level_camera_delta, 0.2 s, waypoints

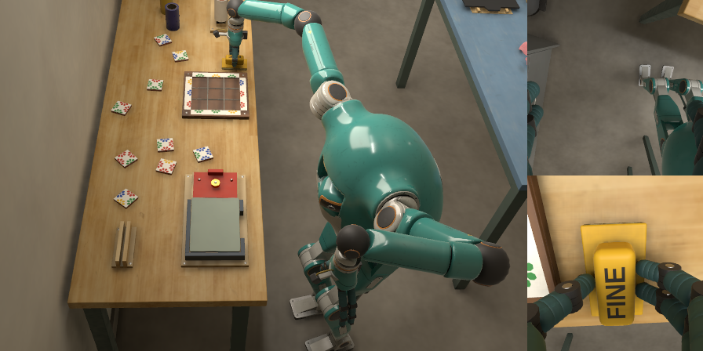R -11 1485 1823, 0 100 0, -4 0 100, 35, tips 0 -27 145, 12 26 146, -12 26 147. L 265 1277 695, 0 100 0, -31 0 95, 126, tips 0 75 145, 12 -74 147, -12 -74 147. Base. Camera 1518, 5 77 64, 100 -7 0

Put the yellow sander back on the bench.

R500473497500500500532t500483500i500517500m500517500 L500500500 B500500500
